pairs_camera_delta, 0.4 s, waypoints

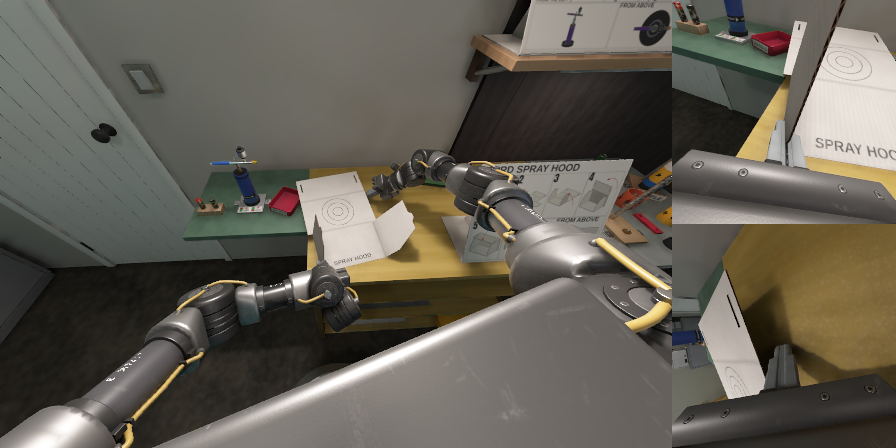R 120 -113 905, -70 28 66, 72 27 64, 0. L -48 129 710, -30 -35 89, 95 -15 26, 1. Base. Camera 1476, 0 -63 -78

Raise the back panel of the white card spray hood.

R: position x=-13 y=-25 z=-32 rotation rx=-1.9 ry=-6.6 rz=+5.4 grip=+32 | L: position x=+0 y=+0 z=+5 rotation rx=-8.2 ry=-4.8 rz=+2.3 grip=-1 | base forward=+0 left=+0 turn_left=+0.0
